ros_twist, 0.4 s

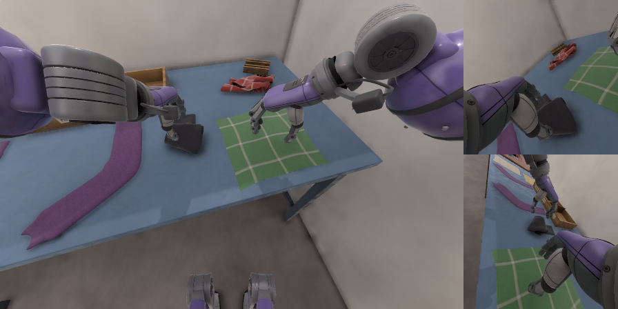R 457 -97 103, 0 0 -100, 43 90 0, 62, tips 15 9 124, 21 86 125, 4 86 125, -13 86 121. L 492 139 96, 15 -1 -99, -99 5 -15, 57, tips 15 -11 125, 21 -83 125, 4 -83 125, -12 -83 122. Base. Head 0 54. Camera 197 0 373, 59 0 -81, 0 -100 0

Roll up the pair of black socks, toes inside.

right_twist: {linear: {x: 0.000, y: 0.000, z: 0.000}, angular: {x: 0.00, y: 0.00, z: 0.00}}
right_gripper: {position: 0.062}
right_thumb: {thumb_x: 0.000, thumb_y: 0.000, thumb_z: 0.000}
right_index: {index_x: 0.000, index_y: 0.000, index_z: 0.000}
right_middle: {middle_x: 0.000, middle_y: 0.000, middle_z: 0.000}
right_ring: {ring_x: 0.000, ring_y: 0.000, ring_z: 0.000}
left_twist: {linear: {x: -0.010, y: 0.006, z: -0.067}, angular: {x: -0.06, y: -0.47, z: -0.32}}
left_gripper: {position: 0.048}
left_thumb: {thumb_x: 0.000, thumb_y: -0.001, thumb_z: 0.000}
left_index: {index_x: 0.000, index_y: 0.002, index_z: 0.000}
left_middle: {middle_x: 0.000, middle_y: 0.002, middle_z: 0.000}
left_ring: {ring_x: 0.000, ring_y: 0.003, ring_z: 0.000}
cmd_vel: {linear: {x: 0.000, y: 0.000}, angular: {z: 0.000}}
head: {pan: 0.00, tilt: 0.00}
